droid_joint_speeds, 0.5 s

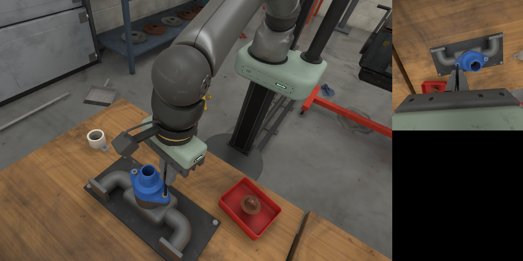R joints -5 58 3 48 -4 70 -165, 752 78 187, 8 -1 -100, -12 -99 0, 5. Torso joints 594. Base. Camera 944 229 583, -60 -33 -73, -58 81 11

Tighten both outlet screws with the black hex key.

[-0.01, 0.01, 0.00, -0.03, 0.00, 0.01, 0.01, 1.00, 0.000, 0.000, 0.000, 0.000]
